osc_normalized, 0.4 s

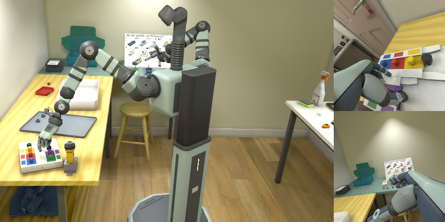R 521 -207 311, 80 42 -42, 54 -82 20, 81, tips 13 -10 103, 18 89 104, 3 90 105, -11 90 102. L 240 640 62, 16 4 -99, 45 -89 3, 29, tips 13 -11 104, 13 -69 105, 6 -36 62, -9 -34 55. Base. Camera -1135 1197 911, 65 -63 -41, -67 -74 7

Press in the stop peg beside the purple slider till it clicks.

[0.000, 0.000, 0.000, 0.000, 0.000, 0.000, -1.00, 0.000, 0.000, 0.000, 0.000, 0.000, 0.000, 0.000, 0.000, 0.000, 0.000, 0.000, 0.000, 0.000, 0.004, 0.001, 0.000, 0.000, 0.000, 0.13, 0.001, -0.003, 0.000, 0.000, 0.000, 0.000, 0.000, 0.000, 0.000, 0.000, 0.000, 0.000, 0.000, 0.000, 0.000]
